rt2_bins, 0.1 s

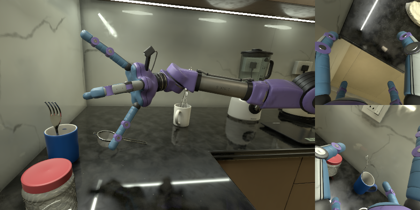R 845 -277 992, 80 59 -14, 55 -80 -25, 152, tips 0 -89 179, 146 0 158, 0 82 179, -146 0 157. L 736 258 1012, 0 0 -100, 0 -100 0, 195, tips 0 110 179, 110 0 179, 0 -110 179, -110 0 179. Camera 654 102 1083, 7 -96 -27, -100 -8 5

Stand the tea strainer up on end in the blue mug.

0 128 123 124 130 151 125 80 128 129 128 128 128 128 128 125 128 128 128 128 128 128 128 128 128 128 0 128 128 128 128 128 128 128 128 128 128 128 128
